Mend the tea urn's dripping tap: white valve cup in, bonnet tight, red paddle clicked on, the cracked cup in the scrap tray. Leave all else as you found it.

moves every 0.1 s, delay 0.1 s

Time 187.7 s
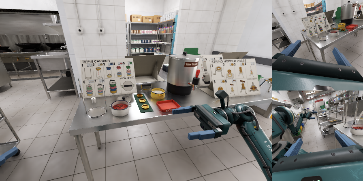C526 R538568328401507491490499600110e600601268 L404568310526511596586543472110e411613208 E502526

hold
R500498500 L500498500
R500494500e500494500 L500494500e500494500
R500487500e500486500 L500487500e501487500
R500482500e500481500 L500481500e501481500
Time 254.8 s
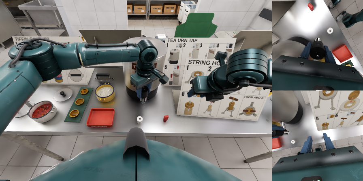C548 R559588324501591542600500498038e627545269 L511606336500600500417500444042e438544313 E500548

L500495500
L500489500
L500483499
L500479499
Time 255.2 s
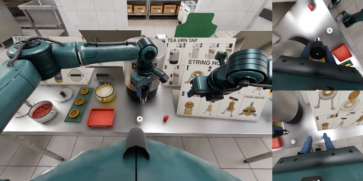C548 R559588324501591542600500498038e627545269 L510604336500600500417500444042e438543313 E500548

L500472498e500483500
L499468495500501500500e499480500
L494474493500509500500
L487484492500518500500
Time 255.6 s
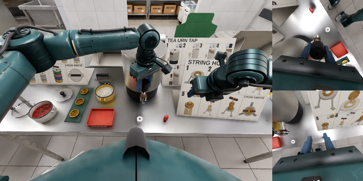C548 R559588324501591542600500498038e627545269 L510594335500600500417500444042e437536313 E500548

L482493491500527500500
L479500490500532500500
L477503489500533500500
R499500500500500500497 L477503489500534500500
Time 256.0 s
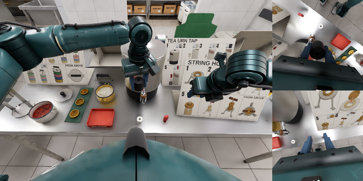C548 R559589324501591542600500498038e627545269 L503589331500600500402500479042e429535312 E500548

R494500502500499500500 L477504490500534501500e478501494
R486499504500497500500 L478505490500534501500e477500493
R473498507500493500500 L479505491500534500500e480501493
R461498510500489500500 L481507491500534500500
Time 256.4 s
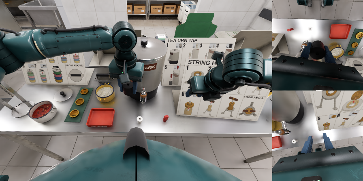C548 R556588324500591542600500500035e625546273 L493590326500600500405500531042e418536309 E500548

R454499513499488499500 L483509492500534500500
R450498514499487499500 L485513493500533500500
R448498513499487500500 L485525494500530501500
R449498513499487500500e464500532 L485537494500527501500
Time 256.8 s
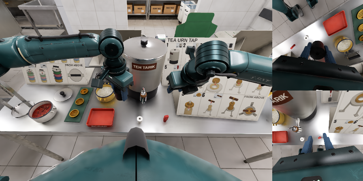C548 R536587330493591540598499519035e612548290 L485594323501600500433500574042e410538306 E500548

R452498513500487500500e464497527 L490546496500524500500
R457498511500489501500e468498521 L496550499500522500500
R469499508500492501500 L499551500500520500500
R482499505500495500500 L501549500501520500500e506520500
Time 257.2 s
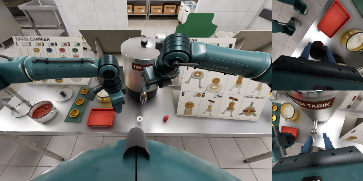C548 R515586335486592537593500537035e596547302 L481614321500600500466500594042e407548304 E500548

R492499502 L501546500501519500500e507517500
L500541500500516500500
L499529500500511500500
L500517500500507500500
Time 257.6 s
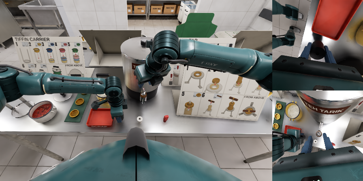C548 R510586337484592536591499541035e592547305 L481635321500600500494500600042e410557304 E500548

L500508500
hold
hold
hold
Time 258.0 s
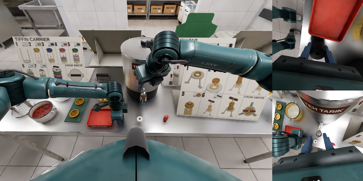C548 R510586337484592536591500541035e592547305 L481639321500600500500500600042e411559304 E500548

R499505502500499500496 L500502500
R498510505 L500505500
R498515506 L500506500
R498520505 L500506500
